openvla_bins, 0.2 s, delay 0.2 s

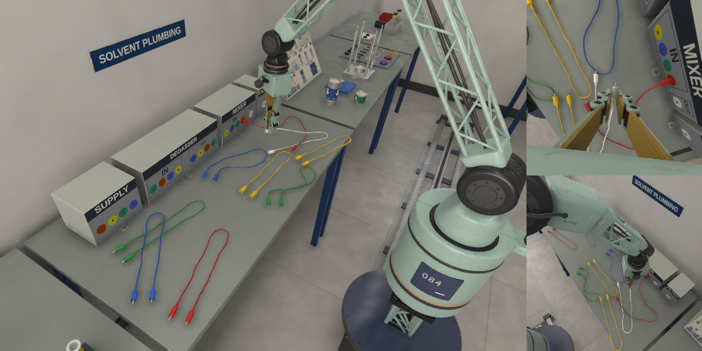R 31 -198 1379, -6 76 65, -48 -59 65, 12. Camera 1651, 5 -76 -65

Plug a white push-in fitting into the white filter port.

135 103 156 126 166 159 1
